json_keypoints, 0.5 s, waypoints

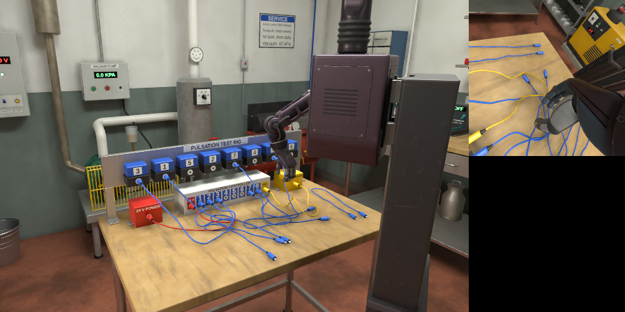R 339 -366 979, 34 -16 -93, -93 7 -36, 28, tips 13 19 104, 18 60 105, 3 60 105, -11 60 102, -23 62 92. Base. Camera -117 777 1414, 49 -83 -28, -86 -51 0
{"arm": {"points": [297.6, -346.9, 1090.4, 361.2, -368.2, 988.0, 316.2, -364.8, 970.7], "thumb": [12.6, 19.0, 104.0], "index": [17.9, 59.9, 105.3], "middle": [3.2, 60.0, 104.9], "ring": [-10.7, 60.1, 101.7], "little": [-23.2, 61.7, 91.9]}, "base": [0.0, 0.0, 0.000]}

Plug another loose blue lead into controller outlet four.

{"arm": {"points": [259.8, -375.4, 1047.6, 283.4, -410.1, 932.6, 242.7, -384.9, 926.8], "thumb": [12.6, 18.7, 104.0], "middle": [3.2, 59.9, 104.9], "ring": [-10.5, 60.0, 101.6], "little": [-23.4, 61.9, 92.0]}, "base": [0.0, 0.1, 0.000]}
